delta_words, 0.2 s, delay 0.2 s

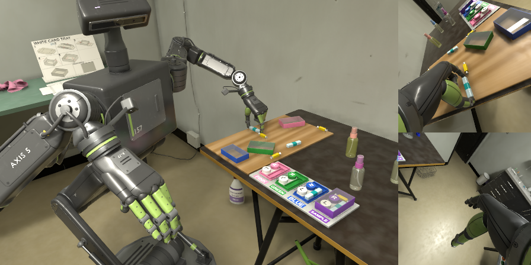R -120 371 430, 0 100 0, 85 0 -53, 96, tips 15 -12 123, 21 106 124, 4 106 125, -13 107 122, -28 104 102. L 193 596 1218, 1 100 0, -60 0 80, 40, tips 16 -9 125, 15 -84 126, 6 -45 65, -10 -41 58, -22 -41 52. Base. Camera 620, -4 44 90, 100 8 0

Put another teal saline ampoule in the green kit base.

R right 0 tipaway 0 L up 2 tipaway 0 close 15t500492500i501507500m500500500r500500500l501500500
